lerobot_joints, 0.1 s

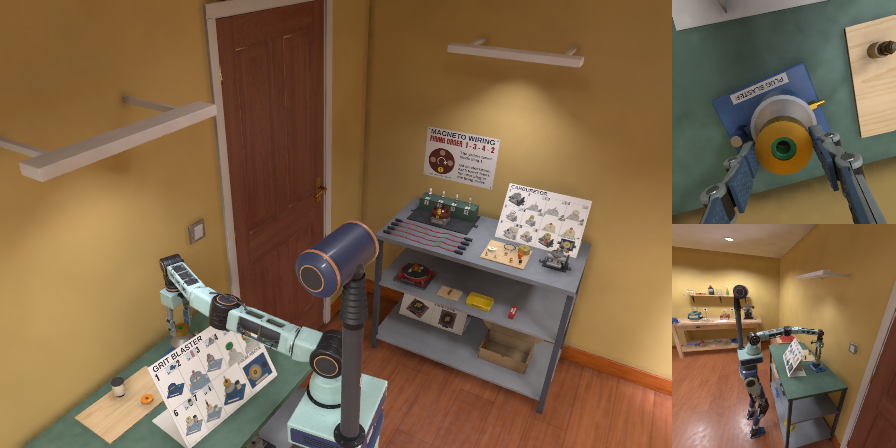R joints -5 82 -77 38 75 87 159, 711 -167 969, 3 -1 -100, 19 98 -1, 58. Torso joints 429. Base. Camera -415 1130 2307, 32 -82 -48, -93 -37 1
{"j1.pos": -4.5, "j2.pos": 81.8, "j3.pos": -77.0, "j4.pos": 37.8, "j5.pos": 74.9, "j6.pos": 87.0, "j7.pos": 158.5, "grip.pos": 42, "t1.pos": 429.3, "forward.pos": 0.0, "left.pos": 0.0, "turn_left.pos": 0.0}

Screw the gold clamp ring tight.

{"j1.pos": -4.7, "j2.pos": 82.0, "j3.pos": -77.7, "j4.pos": 37.7, "j5.pos": 76.0, "j6.pos": 87.4, "j7.pos": 163.7, "grip.pos": 34, "t1.pos": 429.4, "forward.pos": 0.0, "left.pos": 0.0, "turn_left.pos": 0.0}
